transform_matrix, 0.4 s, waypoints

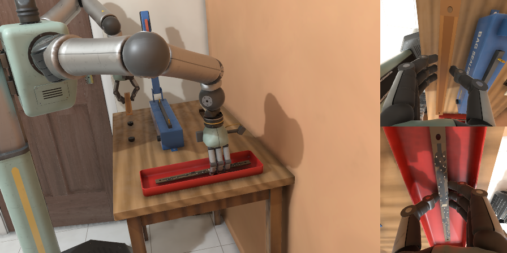R 435 -441 24, 1 0 -100, -33 -95 0, 15, tips 0 -17 144, 23 16 146, 0 16 147, -23 16 146. L 380 151 136, -1 -1 -100, 95 -33 -1, 21, tips 0 20 144, 23 -19 146, 0 -19 146, -23 -19 146. Base. Camera -81 -1224 554, 45 81 -38, 85 -52 -9
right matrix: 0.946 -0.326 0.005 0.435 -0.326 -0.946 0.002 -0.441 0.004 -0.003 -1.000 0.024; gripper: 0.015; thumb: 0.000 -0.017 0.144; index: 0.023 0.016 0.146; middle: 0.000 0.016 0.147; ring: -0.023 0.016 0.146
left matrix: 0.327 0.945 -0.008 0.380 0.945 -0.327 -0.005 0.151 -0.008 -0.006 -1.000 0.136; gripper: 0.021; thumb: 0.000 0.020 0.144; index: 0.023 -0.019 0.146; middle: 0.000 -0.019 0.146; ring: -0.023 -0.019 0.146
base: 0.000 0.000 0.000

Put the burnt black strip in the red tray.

right matrix: 0.945 -0.326 0.005 0.436 -0.326 -0.945 0.002 -0.440 0.004 -0.003 -1.000 0.026; gripper: 0.001; thumb: 0.000 -0.014 0.142; index: 0.023 0.015 0.146; middle: 0.000 0.013 0.146; ring: -0.023 0.014 0.146
left matrix: 0.327 0.945 -0.008 0.380 0.945 -0.327 -0.006 0.151 -0.009 -0.006 -1.000 0.136; gripper: 0.006; thumb: 0.000 0.009 0.140; index: 0.023 -0.012 0.144; middle: 0.000 -0.012 0.144; ring: -0.023 -0.014 0.144
